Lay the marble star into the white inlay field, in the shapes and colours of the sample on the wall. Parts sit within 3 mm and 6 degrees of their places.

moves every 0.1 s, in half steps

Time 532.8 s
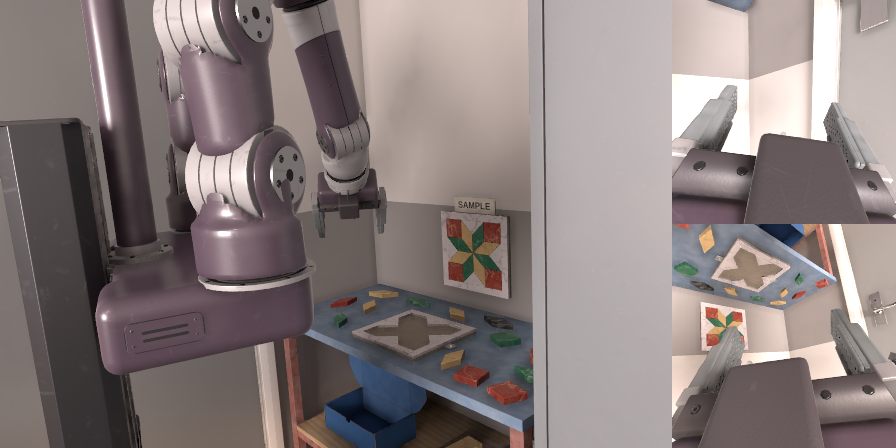C509 R505539480502573568400500503094e487437409 L440527582528551581410484541094e434439500

R500498497 L500498497
R506502498500510507500 L517510490495508503500
R512506499501524519500e501502502 L541530478490520510500e502496520
R520510500503538528500e509506513 L563548465483532514500e503498518
R526512501502548533500e506502508 L572558453480538520500e513502528
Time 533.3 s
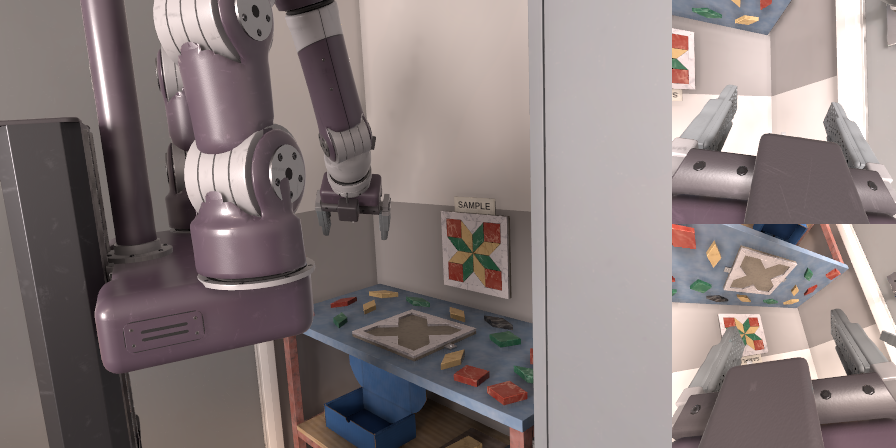C509 R508541480505573568404485523094e488437410 L449535577536561571420482557094e435439503

R529516499502554538500 L574562445477542524500e517504527
R528514497505554538500e514504520 L567560439479544525500e510502515
R528516495506554535500e509500513 L558556436481546526500e521508522
R527516493506554535500e513506518 L551554437483546524500e510502515
R527516493506556535500 L542552435484546526500
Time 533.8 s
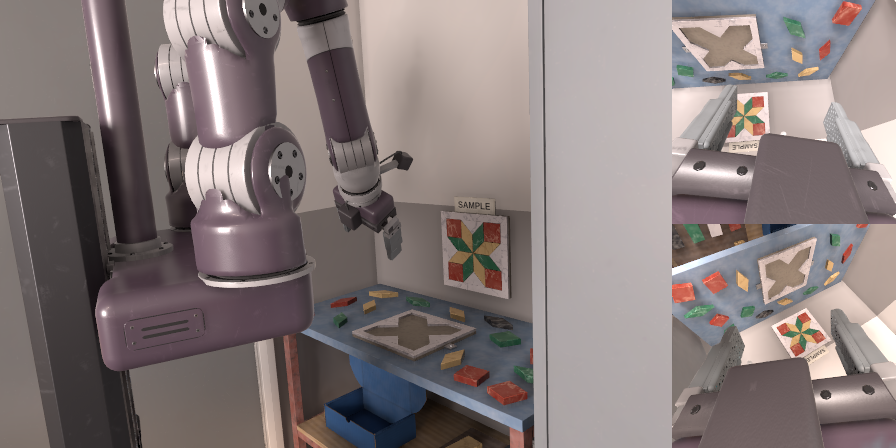C509 R514545480513574567432458560094e492439415 L464549563542578545449479584094e440441509

R529518492506556535500 L536548437487546527500
R527518490506554535500 L529544437490546527500
R529518489507554534500 L521542440493546527500
R528518487509556533500 L516538444493546527500
R527518486509556533500 L512534447495546528500
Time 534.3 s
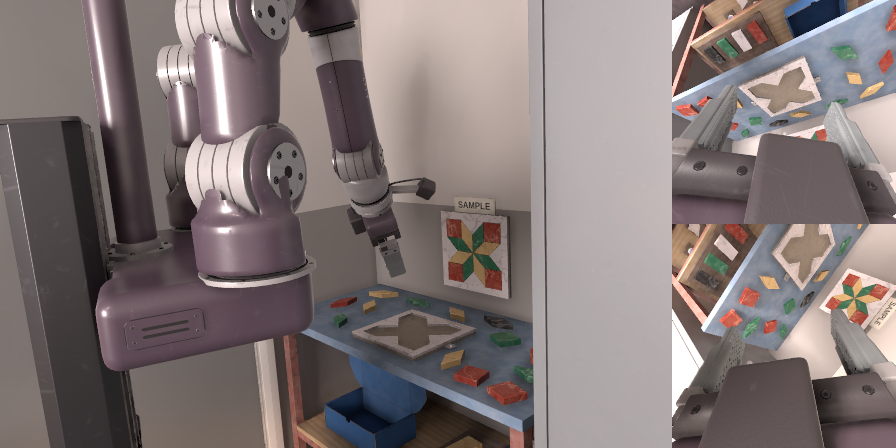C509 R522550478522575562485439578094e495442419 L471561549534592521493480598094e447443513

R526518484510556532500 L508532453497546527500
R527518483509556530500 L504530458499546526500
R526520481509556530500 L503526463501546526500
R526520481511556529500 L503524466503548525500
R525522480513556528500 L502522472505548524500
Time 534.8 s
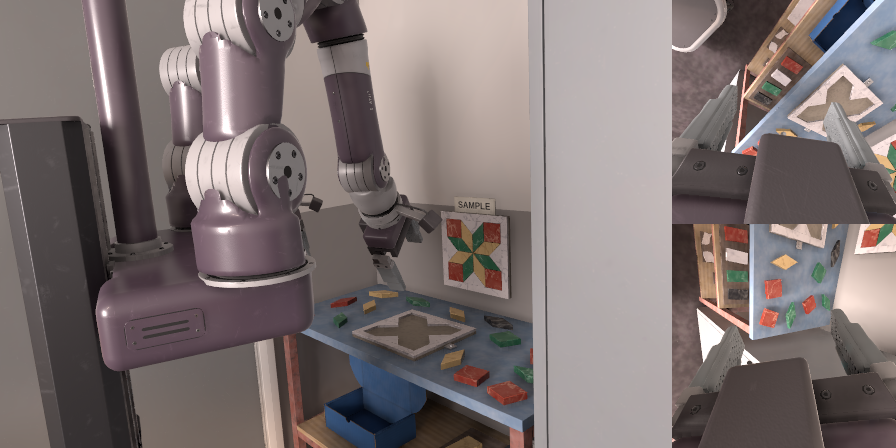C509 R528555474531577556542437565094e498445422 L473569539517598511539483591094e456446514

R525520477513558528500 L503520476506548523500
R523520476511558526500 L504516482510548520500
R520522473513558525500 L506514484511550519500
R520522473513556525500 L511512487511550519500
R521522470515558524500 L513512491513548518500
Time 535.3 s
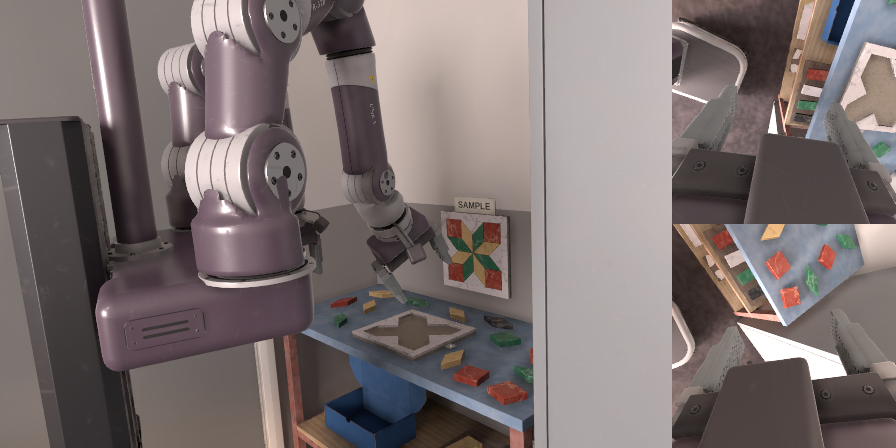C509 R535561468539580546581447524094e501448425 L475574534503599515577488563094e464450511

R521522470514558522500 L517510493513548515500
R519522469515558521500 L523508494514550512500
R517522468515558521500 L527506493514552512500e513516471
R516522467516560518500e514514512 L531506492514552510500
R516520467516560518500e513512515 L536506492515550507500e503510480
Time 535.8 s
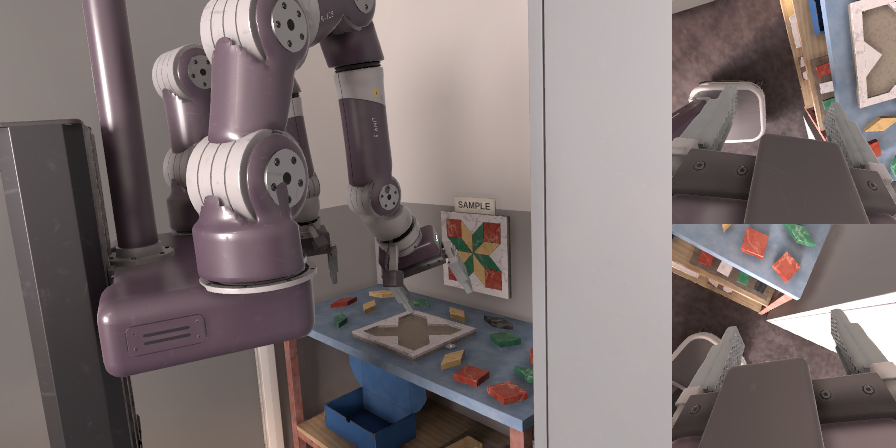C509 R540568459545583533587466465094e504452427 L483577533501596528599495515094e468455504

R514520465514560517500 L542504490515550504500
R513522463516560516500 L547506486515552504500
R510522463517560513500 L550504481515552504500
R509522461515560511500 L554502476514552500500
R506522461515560511500 L555502470513552498500e507514473
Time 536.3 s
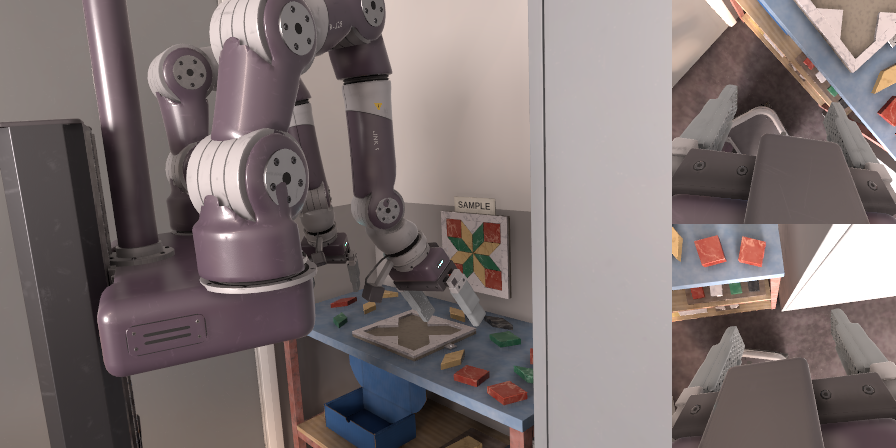C509 R544574450549585519557485420094e507456430 L496579528514591538595499468094e472459497

R506520461517560510500 L556502465512552496500
R505520459516560508500 L559502458511552495500e519510479
R504518460515556507500 L556500455510548493500e522508482
R501516467512548506500 L549502455505542494500e521508485
R500510476508532504500 L531502468504528495500
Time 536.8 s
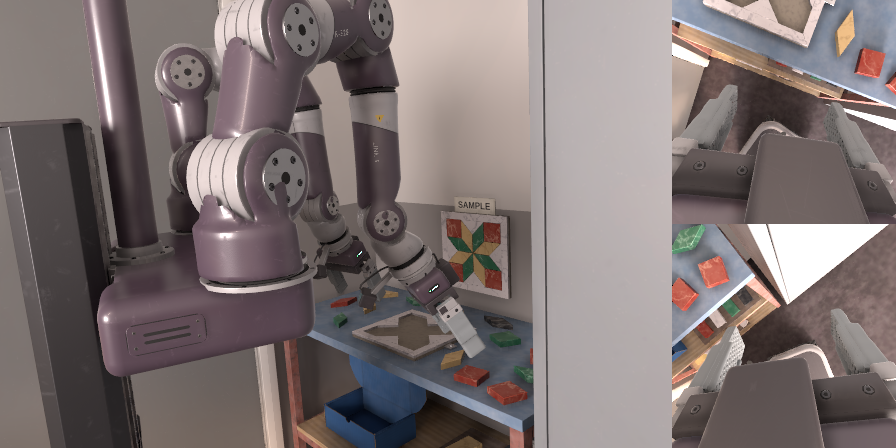C509 R545579441549587506512499401094e509460431 L511580518533587536573501432094e477462491

R499502488503514500500 L513498483500512497500
L501496494499504498500
hold
R497498500500500500500
hold
hold
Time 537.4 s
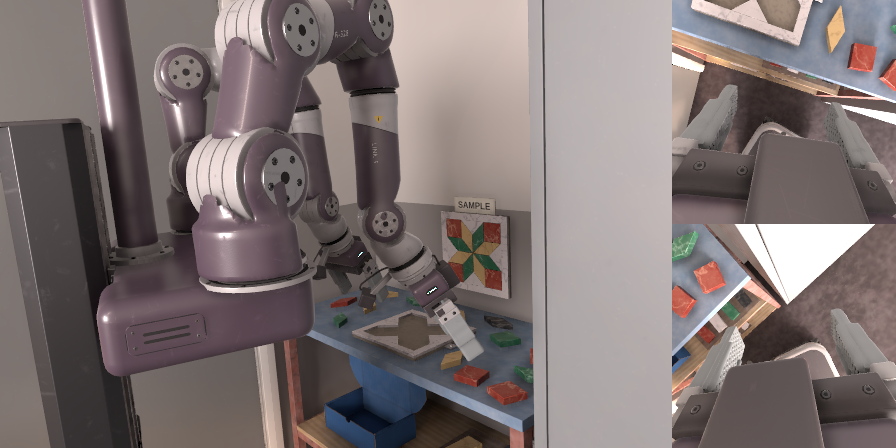C509 R545579440550587504509500400094e510460431 L511579517535587535571500430094e476462490

hold
L496498498
hold
R498498497
hold
R499498498
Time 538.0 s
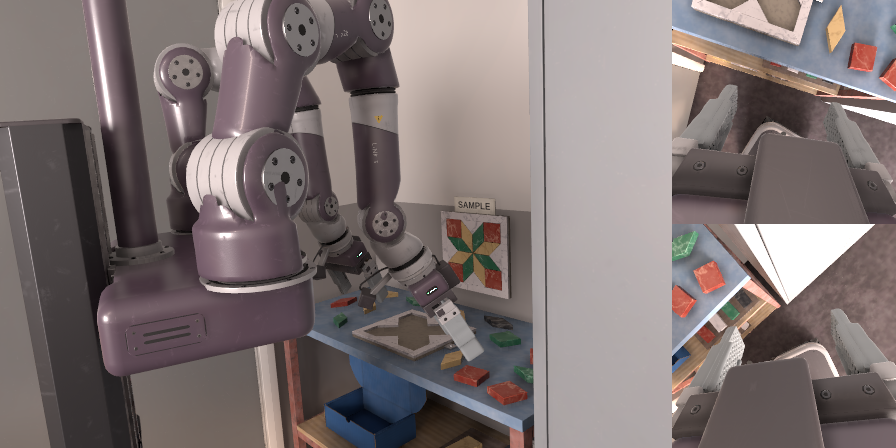C509 R545579440550587504509500400094e510460431 L511579517535587535571500430094e476462490

B501501500
B504505503
B510514509
B517524515
B524533520
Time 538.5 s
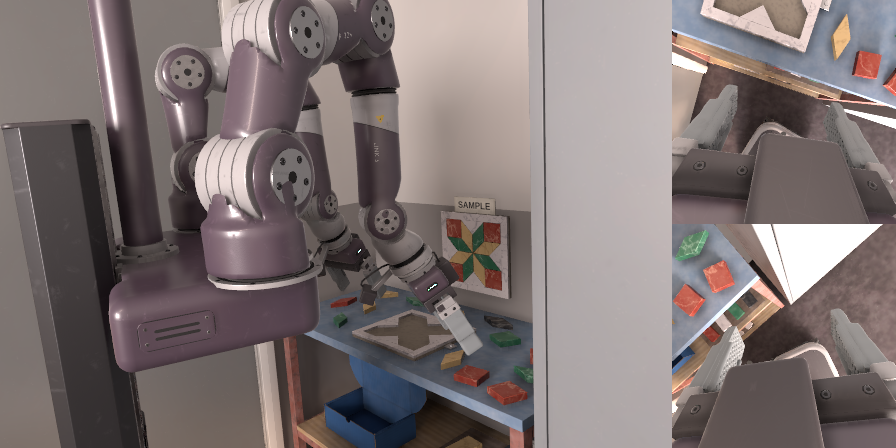C509 R545579445550587506511500401094e511460439 L511579521535587536572500431094e476462497

B530540524
B535547528
B538552530
B539554532
B539555533
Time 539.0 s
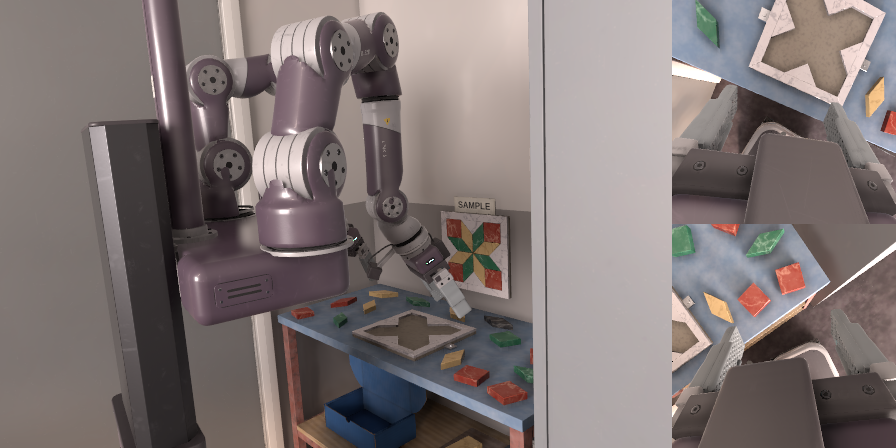C509 R550579489549587510521500402094e516460475 L508579560530587539579500439094e476462530

B539555533
B537552532
B534547529
B530541525
B526534520
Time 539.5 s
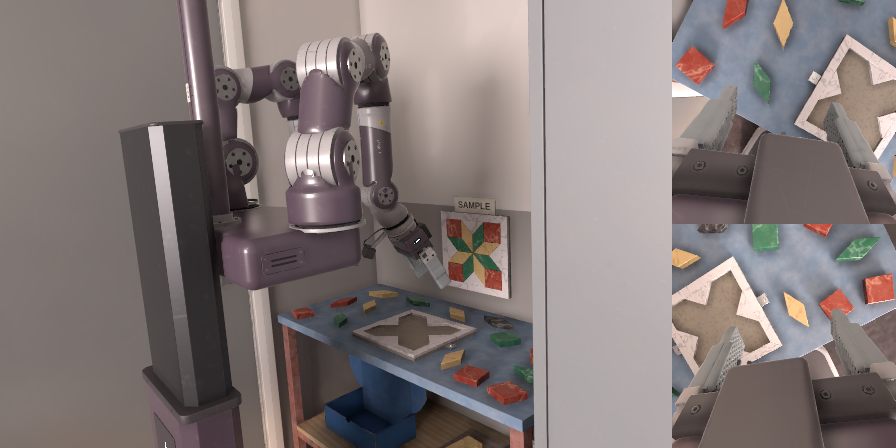C509 R549579532547587515532499405094e517460514 L499580599526587542585499448094e471462564

B519526515
B512516510
B505507505
hold
hold
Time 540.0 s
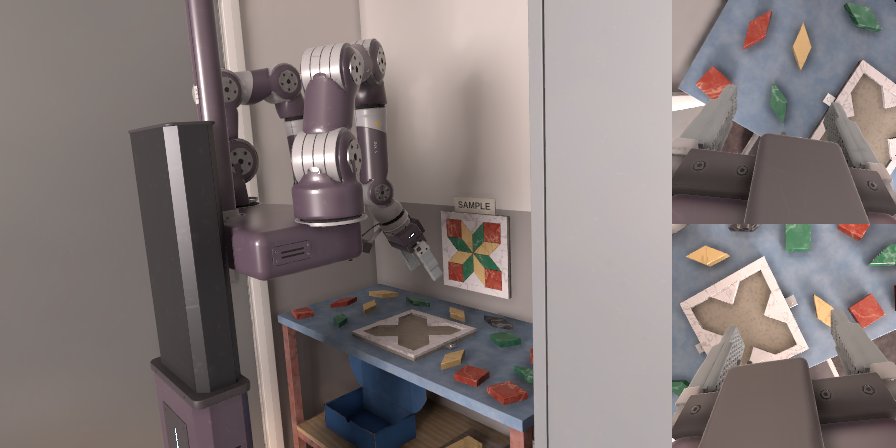C509 R548579545547587517535499406094e517460526 L496579609525587543587500451094e469462574

hold
hold
hold
hold
hold
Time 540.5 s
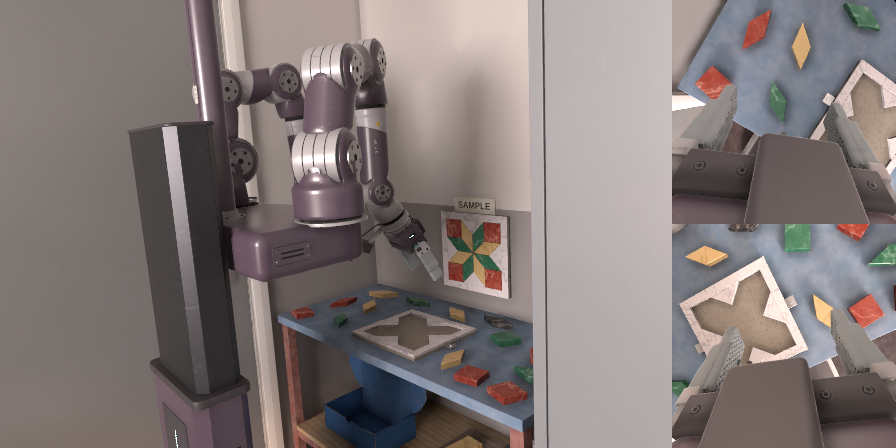C509 R548579544547587517535500406094e517460526 L496579609524587543587500451094e469462574

hold
hold
R499506498e500508500 L499506498e500508500
R499522498e500522500 L499522498e500522500
R499538498e500538500 L499538498e500538500
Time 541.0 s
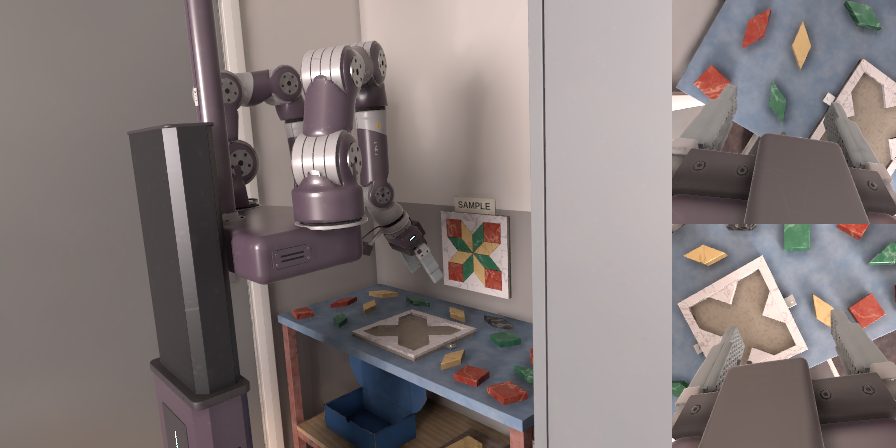C509 R548582544547587517535500406094e517462526 L496582609525587543587500451094e469464575

R499548498e501548502 L499548498e501548502
R499556498e502556506 L497556499e503556503
R499552498e501554504 L497552499e503554503
R497546499e500548500 L499546498e500548500
R497542499e499544498 L499542498e499544498
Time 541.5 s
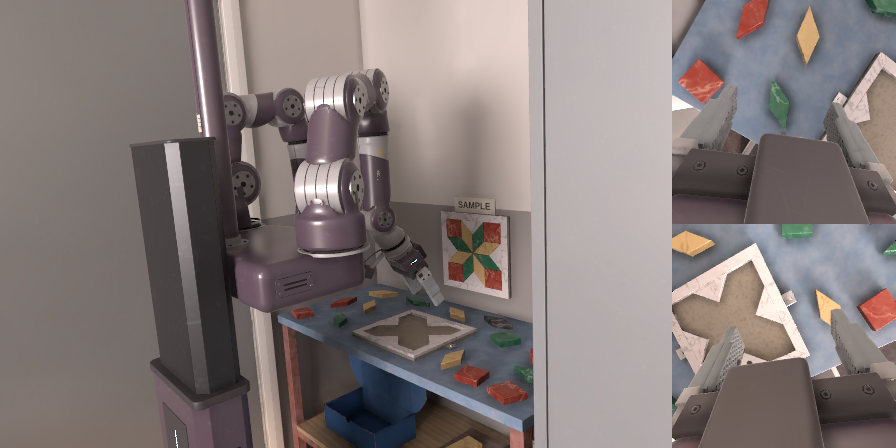C509 R549594544547587517535500406094e518476527 L496594609524587543587500451094e470478575

R499542498e499544498 L499542498e500544500
R499540498e499542498 L499540498e500542500
R499538498e499538498 L499536498e497538499
R499528498e498530494 L499526498e494528496
hold
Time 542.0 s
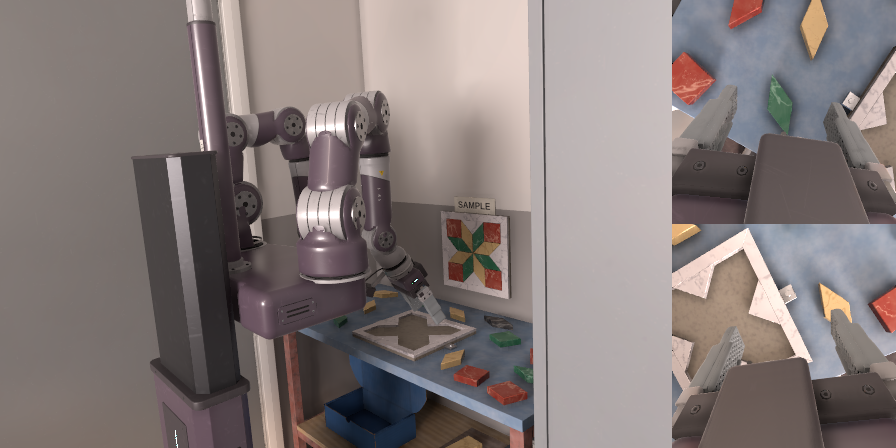C509 R549606544547587517535500406094e517486526 L496605609524587543587500451094e469488575

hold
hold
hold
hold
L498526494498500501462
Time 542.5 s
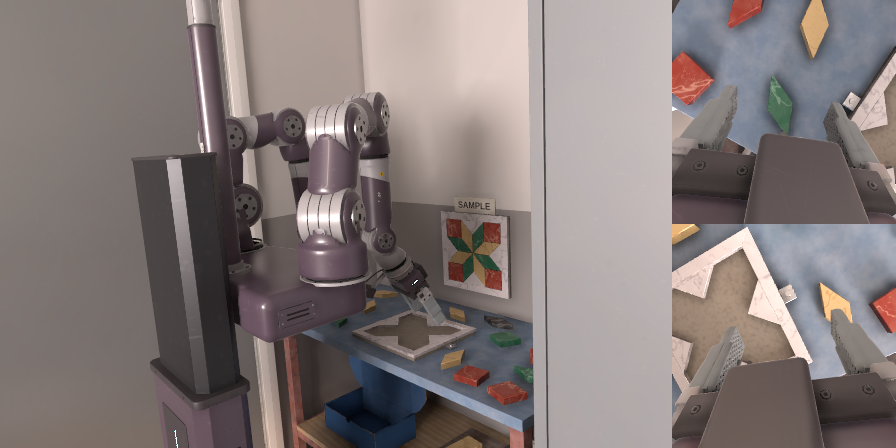C509 R549606544547587517535500406094e517487526 L496606609525587543587500451094e469488574

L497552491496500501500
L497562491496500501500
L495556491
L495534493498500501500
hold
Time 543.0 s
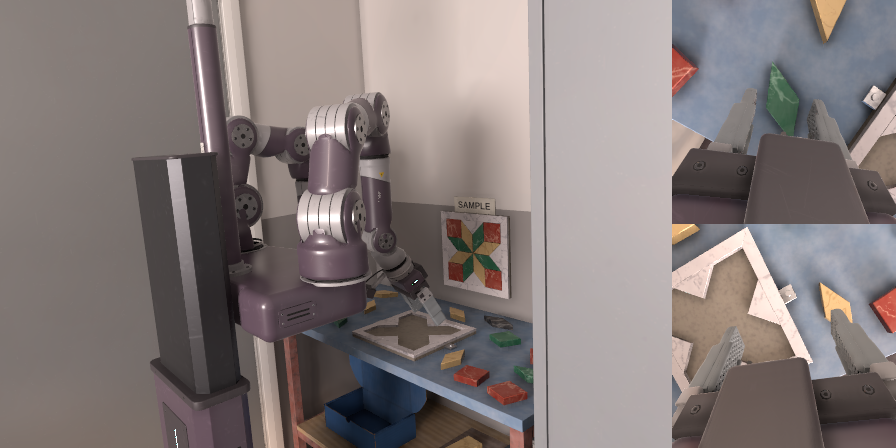C509 R549606544547587517535500406094e517487526 L495619607523588541587500451056e474500578

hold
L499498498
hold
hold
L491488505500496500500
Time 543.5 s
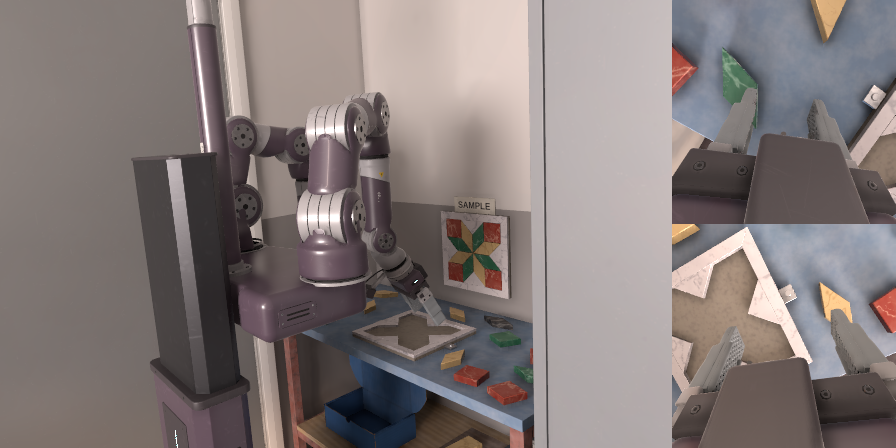C509 R549606544547587517535500406094e517487526 L495619607523588540587500451056e474500578

L484480510500490500500
L483492511500490500500
L488510507502492499500
L492512503
L498504501500498500500
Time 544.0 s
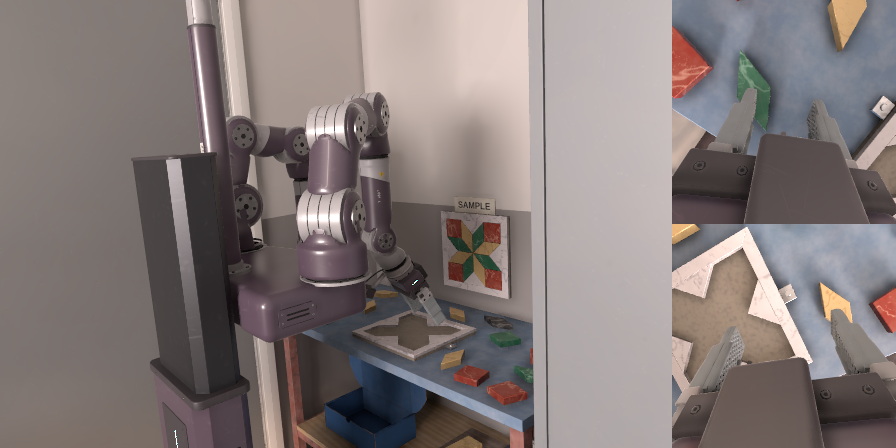C509 R548606544547587517535500406094e517487526 L492619610521588542590499457056e473499579

hold
hold
L489488506500498500500
L480480514500496500500
L473482519500494500500
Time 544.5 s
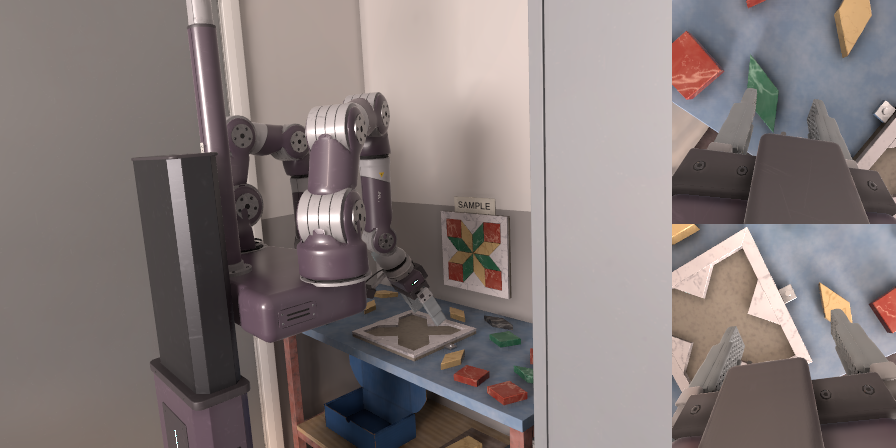C509 R549606544547587517535500406094e517487526 L490616612520588542591499459056e471498580

L471494519500494500500
L476508515
L484518510503496501500
L492514503
hold
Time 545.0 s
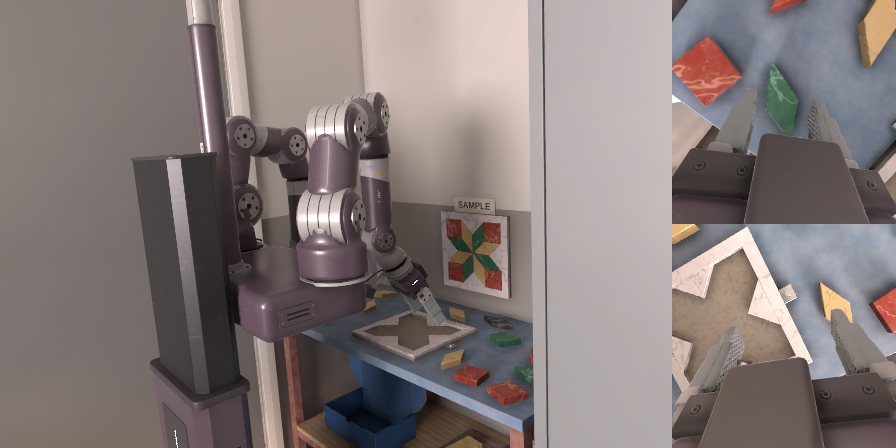C509 R548606544547587517535500406094e517487526 L485619615518588543593500462056e469499583

L499498496500500500500
hold
L498500501
L500510506
L503520509
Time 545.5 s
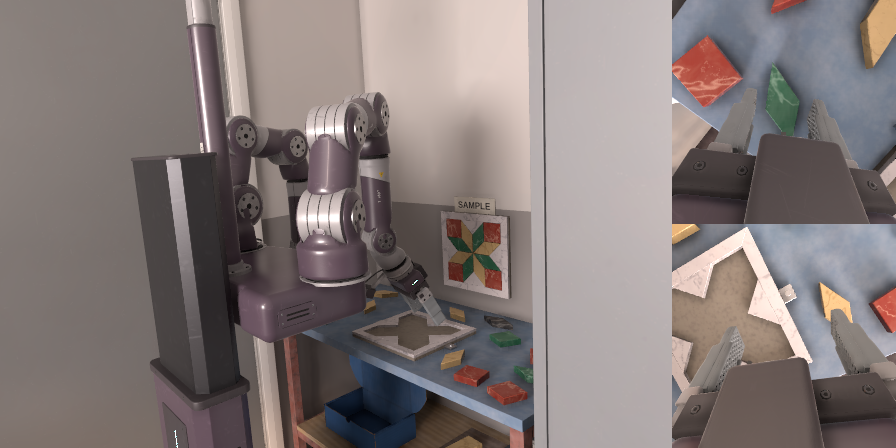C509 R548606544547587517535500406094e517487526 L485621616518588543593500462056e469500584

L503522509
L502516506
L501508502
hold
hold
hold
